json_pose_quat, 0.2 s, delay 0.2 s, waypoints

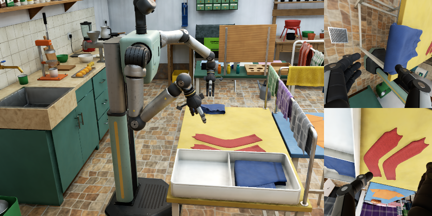R 423 -282 195, 42 2 -91, -33 94 -13, 106, tips 0 -21 144, 23 103 128, 0 103 129, -23 104 128. L 448 529 59, 0 -56 -83, 1 -83 56, 81, tips 0 50 145, 23 -49 147, 0 -49 147, -23 -48 147. Base. Camera 477 -1783 869, -16 91 -37, 99 16 -4
{"right": {"position": [0.423, -0.282, 0.195], "rotation": [0.212, -0.178, 0.961, -0.031], "gripper": 0.106, "thumb": [0.000, -0.021, 0.144], "index": [0.023, 0.103, 0.128], "middle": [0.000, 0.103, 0.129], "ring": [-0.023, 0.104, 0.128]}, "left": {"position": [0.448, 0.529, 0.059], "rotation": [0.294, 0.956, 0.003, -0.001], "gripper": 0.081, "thumb": [0.000, 0.050, 0.145], "index": [0.023, -0.049, 0.147], "middle": [0.000, -0.049, 0.147], "ring": [-0.023, -0.048, 0.147]}, "base": [0.000, 0.000, 0.000]}

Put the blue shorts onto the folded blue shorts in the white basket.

{"right": {"position": [0.422, -0.282, 0.194], "rotation": [0.212, -0.177, 0.961, -0.030], "thumb": [0.000, -0.022, 0.145], "index": [0.023, 0.102, 0.129], "middle": [0.000, 0.105, 0.127], "ring": [-0.023, 0.103, 0.129]}, "left": {"position": [0.451, 0.525, 0.033], "rotation": [0.421, 0.907, 0.002, 0.001], "gripper": 0.082, "ring": [-0.023, -0.049, 0.147]}, "base": [0.000, -0.001, 0.000]}
